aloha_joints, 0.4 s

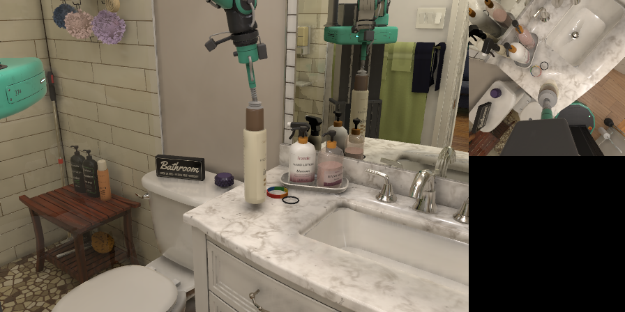R joints -26 63 -4 59 -1 52 27, 628 281 291, 16 6 -98, 1 -100 -6, 0. Torso joints 975. Camera 453 -820 547, 10 94 -33, 99 -11 -1
[-0.460, 1.100, -0.077, 1.035, -0.017, 0.909, 0.464, 0.00, 0.975]

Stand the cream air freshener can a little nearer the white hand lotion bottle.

[-0.568, 1.125, -0.072, 1.006, -0.028, 0.911, 0.588, 0.00, 0.975]
